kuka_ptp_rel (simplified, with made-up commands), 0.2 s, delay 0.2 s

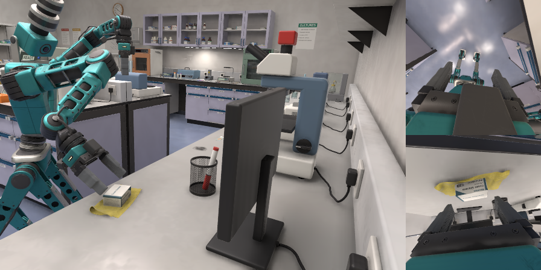R joints 108 15 113 115 136 73 61, 344 -612 61, 67 -35 -66, 47 88 0, 94. L joints 132 8 -101 75 -49 98 -114, 410 -11 316, 0 0 -100, 0 -100 0, 94. Torso joints 153. Camera 363 -1320 388, 31 91 -27, 95 -30 5

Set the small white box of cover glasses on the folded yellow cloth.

R: PTP_REL {A1 1.37, A2 -0.76, A3 -7.05, A4 -7.55, A5 -19.09, A6 0.18, A7 14.78}
